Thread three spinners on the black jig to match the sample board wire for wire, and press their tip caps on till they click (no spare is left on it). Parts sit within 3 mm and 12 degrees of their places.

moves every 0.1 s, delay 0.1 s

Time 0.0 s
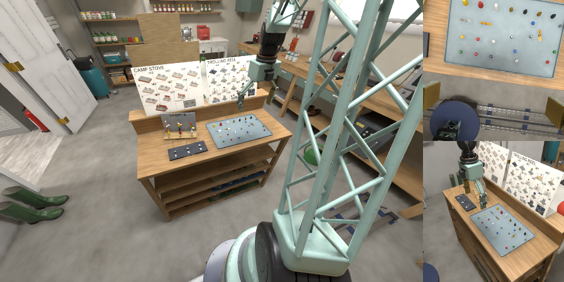C544 R562604430500600500594500534176e551453333

hold
R500503510
R501508526
R501513540500501500500
R502514545500501500500
R502512541
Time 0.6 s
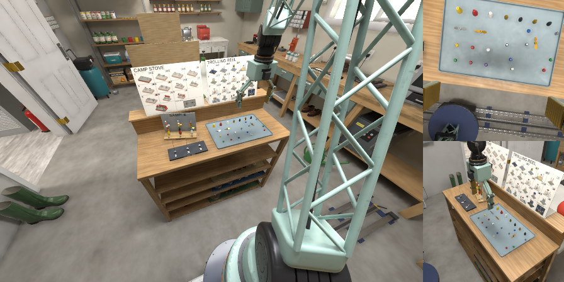C544 R562608442500600499595500533176e552458342

R501511535
R500508526502501500500
R500505518
R501503510
R500501504
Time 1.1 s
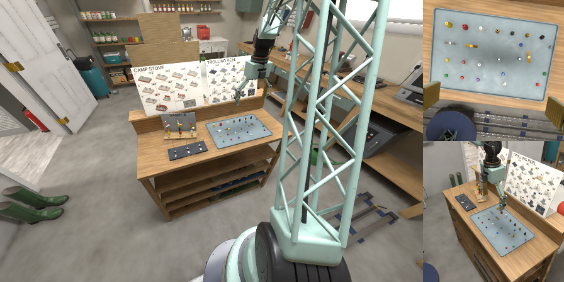C544 R563613457500600498595501532176e553468357

hold
R500499500
hold
hold
R485501494500500500460
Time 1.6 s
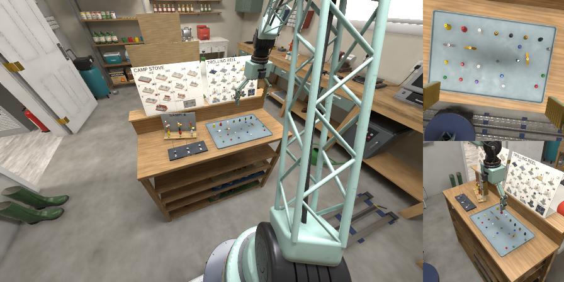C544 R563613458500600500595500532176e553468357

R469502488500500500460
R458502483500500499460
R455503482500500500460
R452504481500500500460
R452503481500500501460
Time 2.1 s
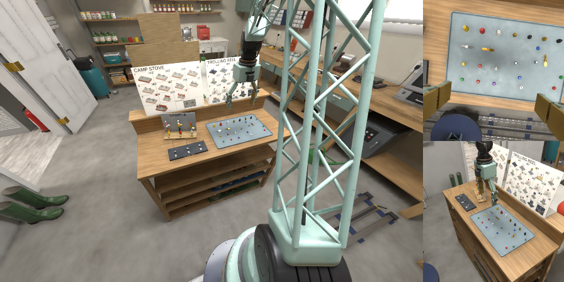C544 R544614451501600500595499531140e545464353

R452503481499499501467
R453503481
R452503481
R453502481
R452503482
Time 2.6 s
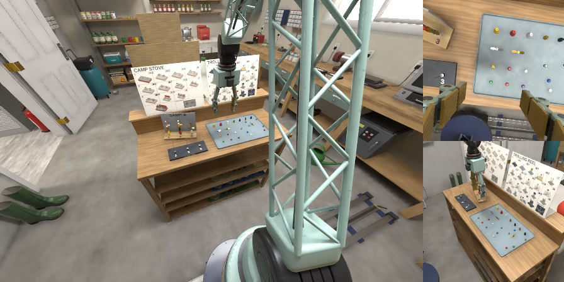C544 R518616440502600501595498532100e532461347

R452504481
R452504481
R452503481
R452503481
R453503481
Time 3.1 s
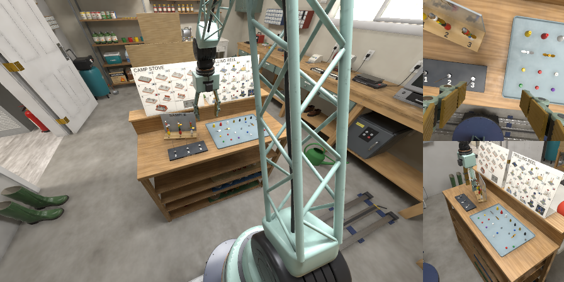C544 R491618430502600501595498532100e519460342

R452503481
R453503482
R456503483
R460503485
R466503487
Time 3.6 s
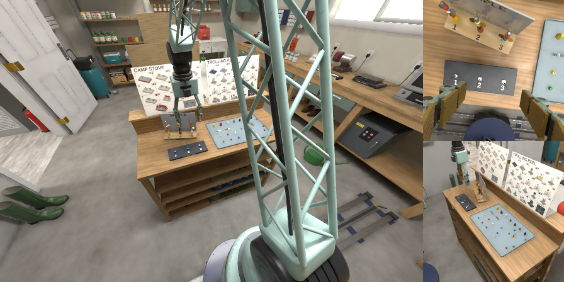C544 R466619420502600501595498532100e507460338

R472503489
R480502492
R487501495
R494500498
hold
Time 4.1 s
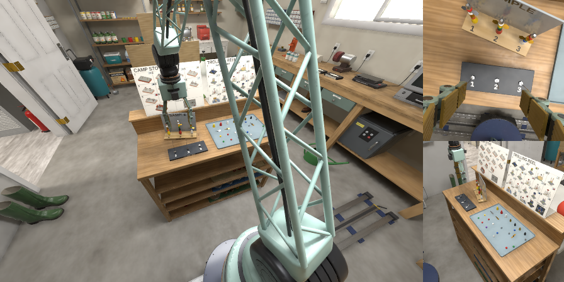C544 R454620416501600500595499532100e500461336

hold
hold
R509505512500500501460
R519511525500500500460
R527516535500500500460
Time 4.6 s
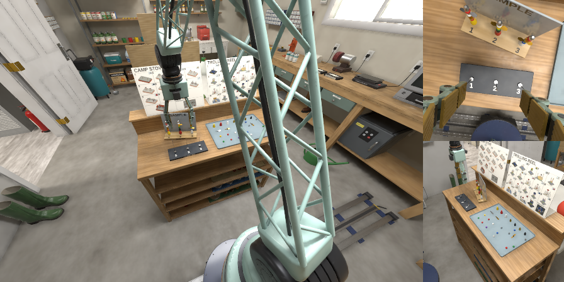C544 R455621418500600500595500532100e501462338

R529517538500500500460
R531517539501500500460
R531518540501500500464
R530518539
R530520539
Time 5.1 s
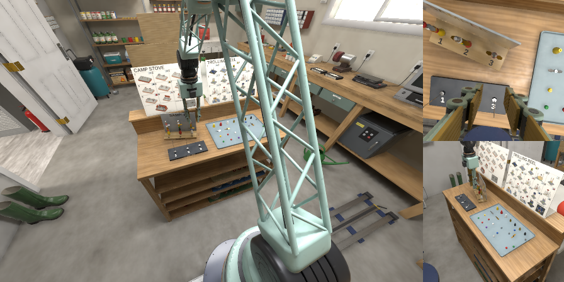C544 R473631440499600498595501532035e506471354

R530523537
R530524537
R529525537
R528526536502499499500
R528526536
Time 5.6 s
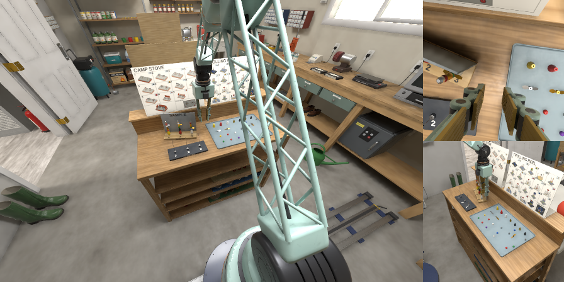C544 R489643460499600498595501533034e513483371

R528527535
R525526532
R522527529
R517525522
R512523515
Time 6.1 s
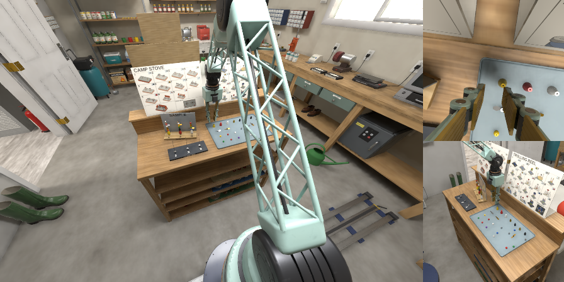C544 R502658477499600498594501533034e519498387

R506518509
R502514504
R501507501
hold
hold
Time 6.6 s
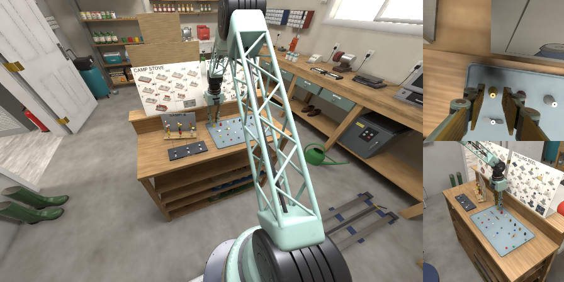C544 R505665480500600499594500533034e521505392

hold
R500510499
R500519499
R500520500
R500514499
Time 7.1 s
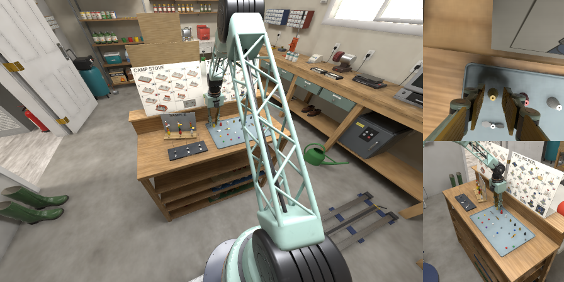C544 R505670480500600499594500533034e520507393

R500506500
R499502500
hold
R500500500500500500479
hold
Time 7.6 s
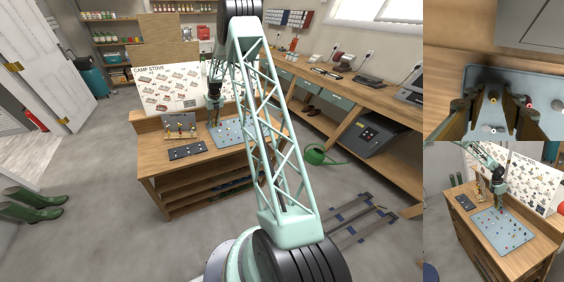C544 R505673480500600500594500533034e520509394

hold
hold
hold
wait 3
R500484500
R499467499
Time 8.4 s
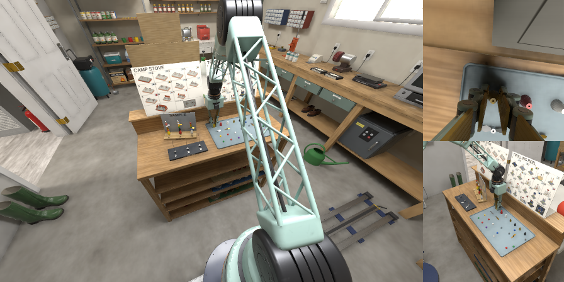C544 R505673480500600500594500533019e520509395

R494455492
R487456486
R480456478
R476457473
R474460472
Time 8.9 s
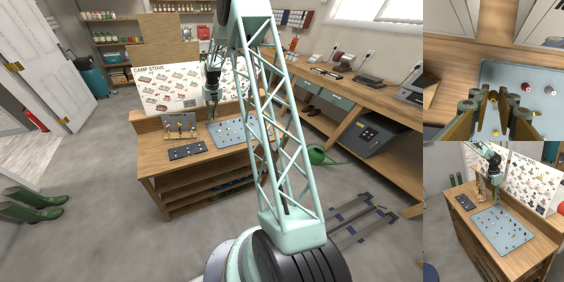C544 R500651474500600501594500533019e518494383

R473461471
R475464472
R477467474
R480474477
R482482479
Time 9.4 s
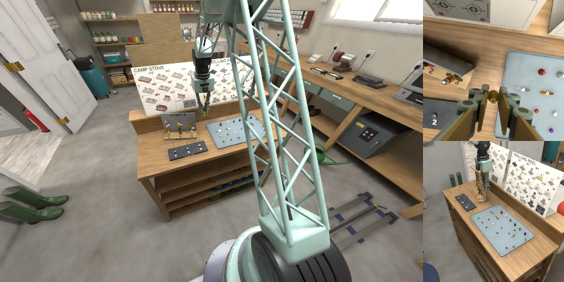C544 R486631460500600502594499533019e513478366

R479493478
R474502472
R469506465
R465506461
R463507459
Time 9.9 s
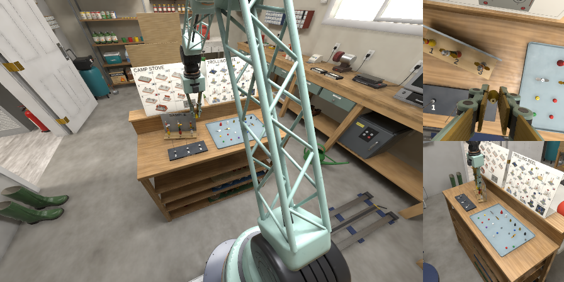C544 R473627445501600500594499533019e507472356

R463508459
R463507458
R463507459
R465508461
R468508464
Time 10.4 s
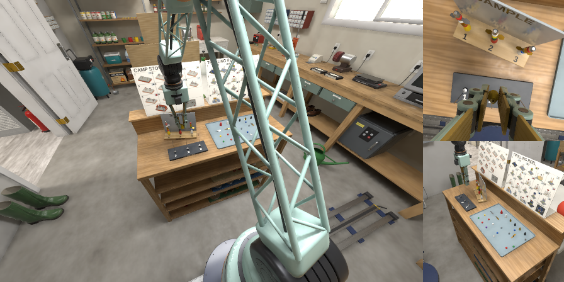C544 R452631423501600501594499533019e495468345

R473510471
R480512478
R488514487
R495512494
R498508498
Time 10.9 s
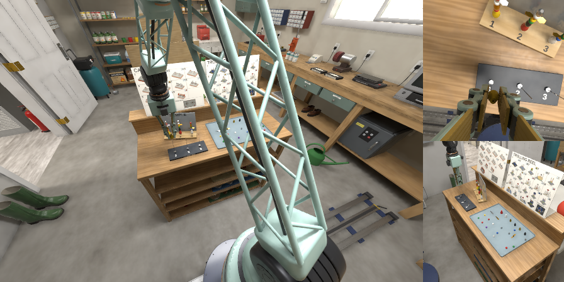C544 R439637409501600500594499533019e487469341

hold
hold
hold
hold
R500502500
R500504500
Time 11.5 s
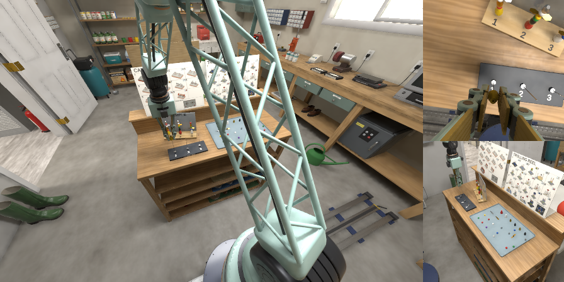C544 R439639408500600500594500533019e486469342

R500506500
R500505500
R500503500
hold
hold
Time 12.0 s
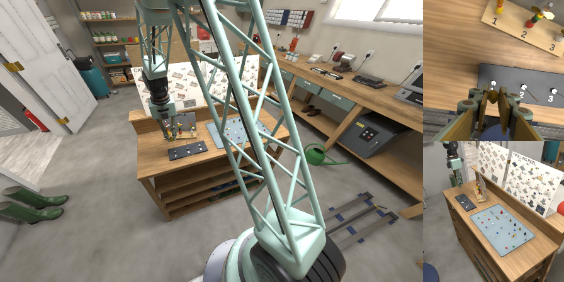C544 R439642408500600499594500533019e485471343

R500512500
R500525500
R499535501
R500537500
R500536500
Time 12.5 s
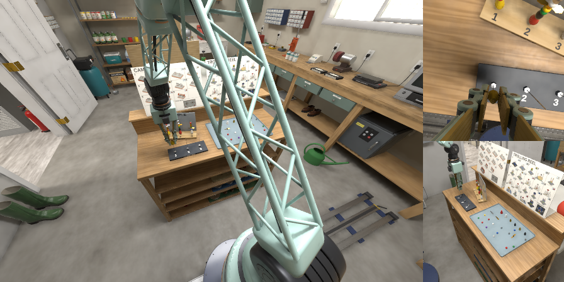C544 R439651408501600499594500533019e482475348

R500532500
R500524500
R500517500502500501515
R500508500
hold
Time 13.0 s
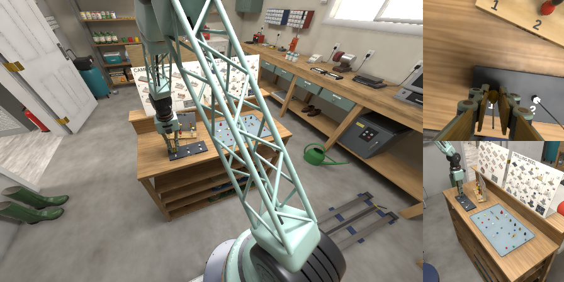C544 R439666408501600499594500533019e477484355

hold
hold
hold
hold
hold
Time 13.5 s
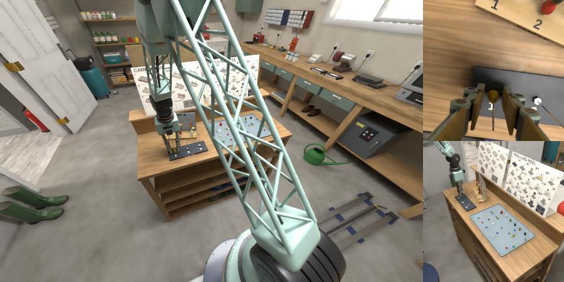C544 R439667408500600500594500533034e477484355

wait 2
R500484500500500500494
R500466500
R500453499
R500452500
R500455500
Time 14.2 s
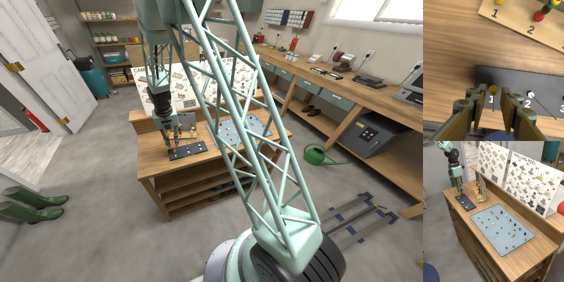C544 R439654408499600501594500533028e481476348

R502460501
R509470504
R520478507
R534487512
R545495516
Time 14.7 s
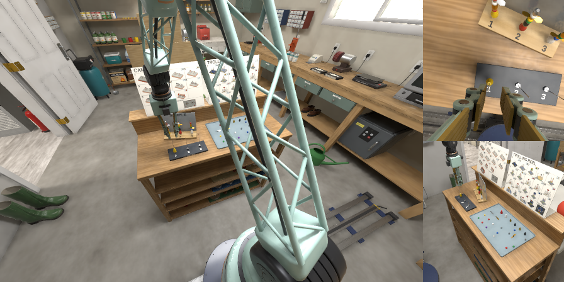C544 R443635409500600501594500533028e490467340

R550500517
R551501517499500499500
R551500517
R551500518
R550501517
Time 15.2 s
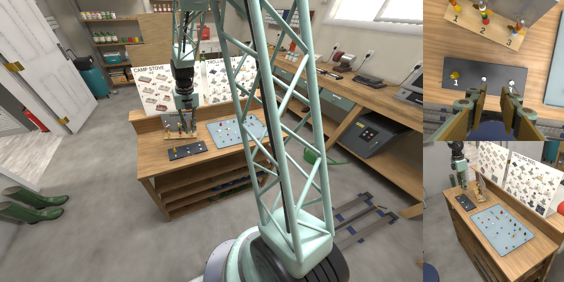C544 R469634418498600499594502534028e505464344

R550503517
R550507517
R549512517
R547517516
R546521516
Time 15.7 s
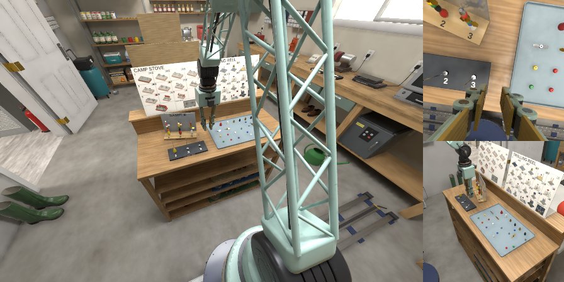C544 R496636427498600499594502533028e519465351

R545525515
R544527515
R543527514
R542528515
R538530513
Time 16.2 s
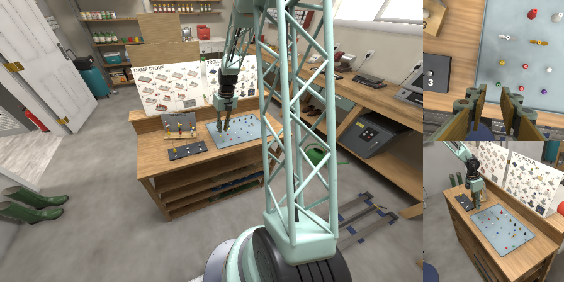C544 R521649436498600499594502533028e531473363

R532530511
R521529507
R512527504
R504522502
R501515501
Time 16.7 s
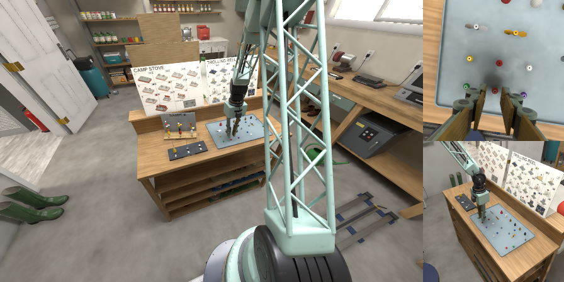C544 R536665440499600499594502533028e539483375

R500508500
hold
hold
hold
R500507500
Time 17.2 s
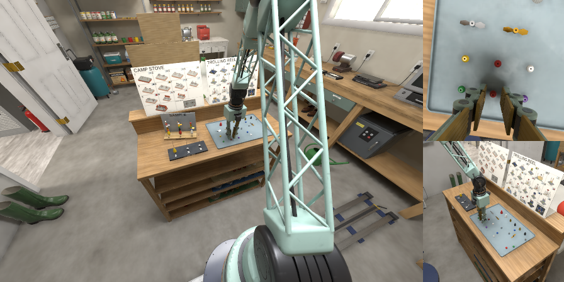C544 R536669441500600500594500533028e539485377

R500514500
R500512500500500500481
hold
hold
hold
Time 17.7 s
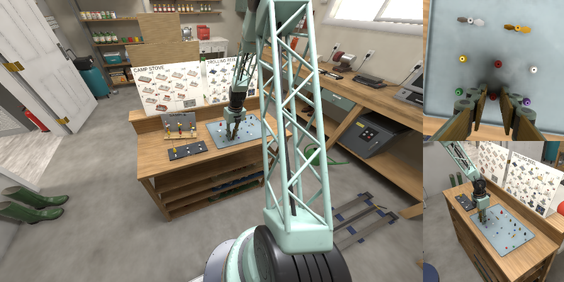C544 R536673441500600500594500533020e539488380

hold
hold
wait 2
R500485500
R498469499
R491461496
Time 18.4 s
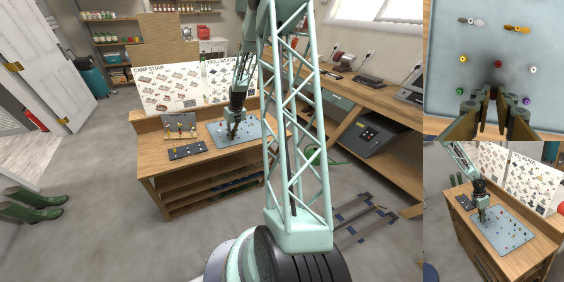C544 R536671440500600500594500533013e539486378

R481464494
R469466489
R460467486
R455470485
R454473485
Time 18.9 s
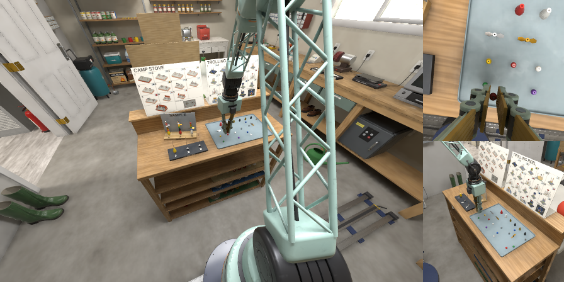C544 R524651436501600501594499533013e532473364

R453474484
R453475484
R451479483
R449484483
R448491483
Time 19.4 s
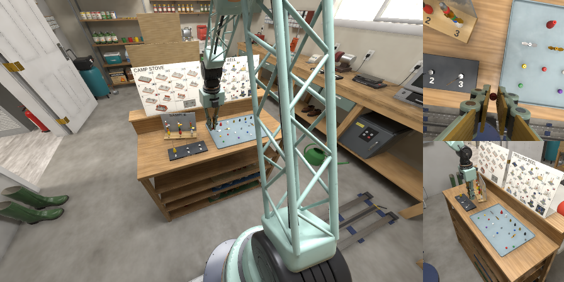C544 R498637428501600501594498533013e518465350

R447495482
R447499482
R447500482
R446501482
R447501482
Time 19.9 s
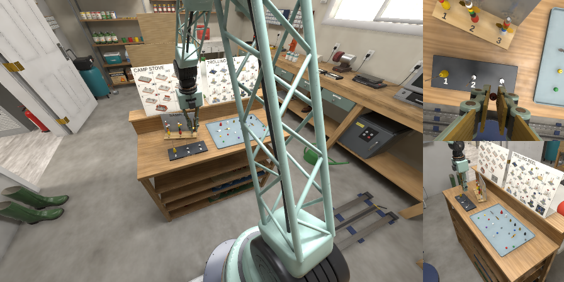C544 R470634418502600501594498533013e504464344

R449501483
R454502484
R462506487
R470510490
R482513494
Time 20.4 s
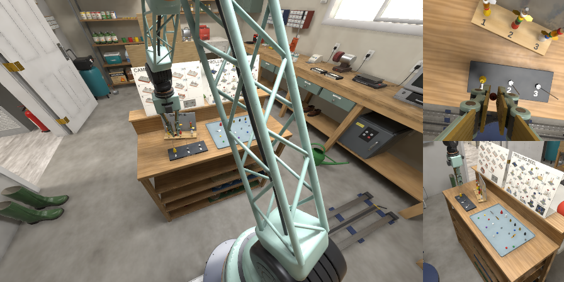C544 R444635410502600500594498533013e490467340

R492512498
R497508500
hold
hold
hold
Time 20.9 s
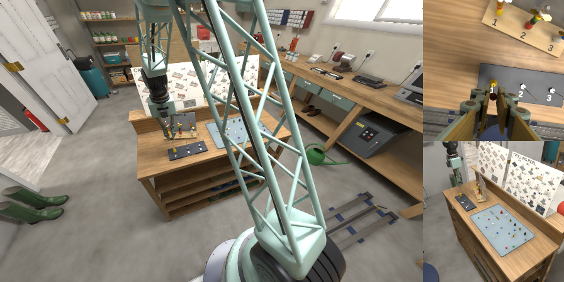C544 R439639408500600500594500534013e486470342

R500501500
R500502500
R500504500
R500506500
R500506500
